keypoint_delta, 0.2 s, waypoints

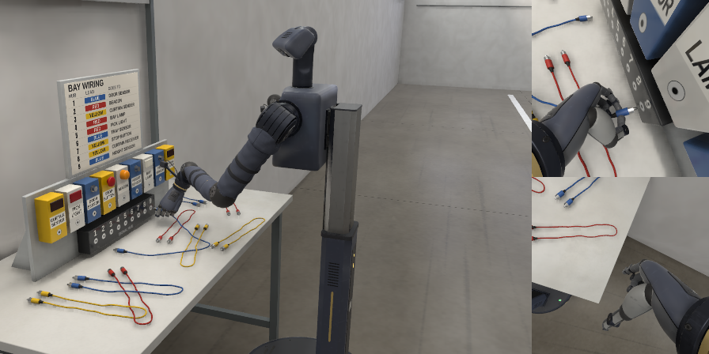R 41 595 2414, 40 84 -37, -76 53 38, 72, tips 15 -12 123, 15 106 124, 6 43 74, -10 40 67, -22 39 60. L -413 770 2023, -41 75 52, 31 -42 85, 3, tips 18 -34 106, 19 -58 108, 6 -45 62, -10 -44 55, -22 -42 50. Base. Camera 803, 1 29 96, 100 -2 0

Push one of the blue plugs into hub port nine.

R500500500496502502503498498t500500500i500500500m500500500r500500500l500500500 L493500502499502497502498504t501491496i501509495m500501501r500500500l501501500 B500500500
